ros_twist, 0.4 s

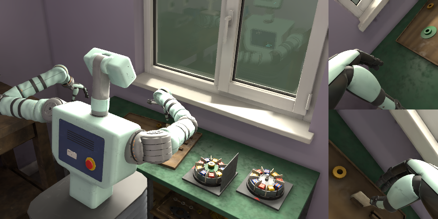R 631 80 862, -1 -1 -100, 99 12 -1, 18, tips 13 24 105, 20 55 106, 5 55 105. L 357 458 969, 0 0 -100, -100 0 0, 81, tips 13 10 103, 18 -89 104, 3 -90 105. Base. Camera -662 -787 1782, 72 50 -49, 58 -82 1

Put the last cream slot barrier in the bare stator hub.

right_twist: {linear: {x: 0.001, y: 0.002, z: -0.004}, angular: {x: 0.02, y: 0.00, z: 0.01}}
right_gripper: {position: 0.018}
right_thumb: {thumb_x: 0.000, thumb_y: 0.000, thumb_z: 0.000}
right_index: {index_x: 0.000, index_y: 0.000, index_z: 0.000}
right_middle: {middle_x: 0.000, middle_y: 0.000, middle_z: 0.000}
left_twist: {linear: {x: 0.000, y: 0.000, z: 0.000}, angular: {x: 0.00, y: 0.00, z: 0.00}}
left_gripper: {position: 0.081}
left_thumb: {thumb_x: 0.000, thumb_y: 0.000, thumb_z: 0.000}
left_index: {index_x: 0.000, index_y: 0.000, index_z: 0.000}
left_middle: {middle_x: 0.000, middle_y: 0.000, middle_z: 0.000}
cmd_vel: {linear: {x: 0.000, y: 0.000}, angular: {z: 0.000}}
